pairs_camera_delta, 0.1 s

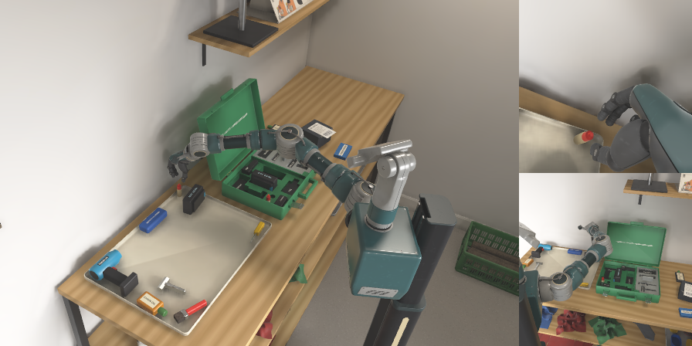R -314 13 1829, -7 78 62, -76 -44 48, 32, tips 15 23 124, 24 70 125, 7 71 125, -10 41 66, -22 39 60. Base. Camera 1284, 7 -78 -62

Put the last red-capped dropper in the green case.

position x=-4 y=-3 z=+5 rotation rx=+0.2 ry=+0.1 rz=+0.7 grip=+1 thumb thumb_x=+0 thumb_y=+0 thumb_z=+0 index index_x=+0 index_y=+0 index_z=+0 middle middle_x=+0 middle_y=+0 middle_z=+0 ring ring_x=+0 ring_y=+0 ring_z=-1 little little_x=+0 little_y=+0 little_z=+0 | base forward=+0 left=+0 turn_left=+0.0
